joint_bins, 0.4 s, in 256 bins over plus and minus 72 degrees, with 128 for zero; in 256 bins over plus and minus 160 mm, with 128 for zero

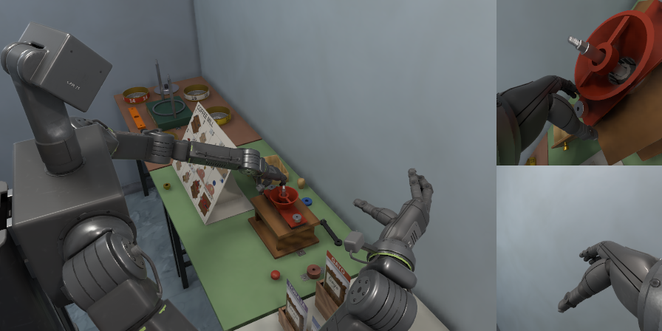R joints 25 38 19 109 98 -54 34, 523 -287 620, 26 96 -6, 89 -21 41, 81, tips 13 -10 103, 18 89 104, 3 90 105, -11 90 102, -24 88 86. L joints 47 38 -64 59 26 -44 33, 636 360 130, 0 29 -96, -100 -1 -1, 71, tips 13 3 105, 20 -81 106, 5 -81 105, -8 -34 55, -18 -33 49. Torso joints 864. Base. Camera 111 -697 1058, 31 76 -57, 91 -41 -5

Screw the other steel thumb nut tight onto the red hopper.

128 128 128 128 128 128 128 255 128 128 128 128 128 128 128 128 128 128 128 128 128 128 128 128 127 128 127 128 129 128 225 128 128 128 128 128 128 128 128 128 128 128 128 128 128 128 128 128 128 128
